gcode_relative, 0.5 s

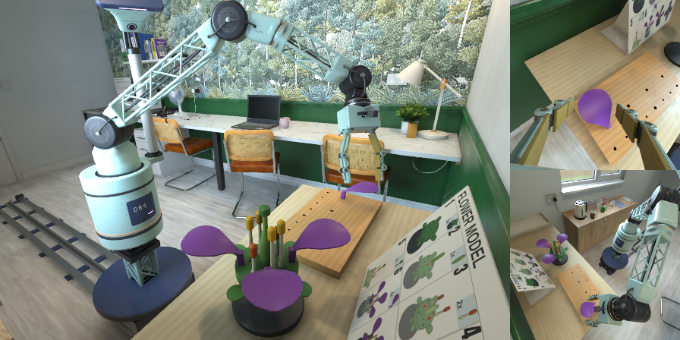R 972 343 124, 26 -33 -91, -74 -67 3, 106. Camera 1133 -546 493, -53 76 -37, 83 56 -4

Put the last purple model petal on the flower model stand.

G91 G1 X2.2 Y-3.8 Z-18.1 A0.3 B-0.4 C0.5 S105.5
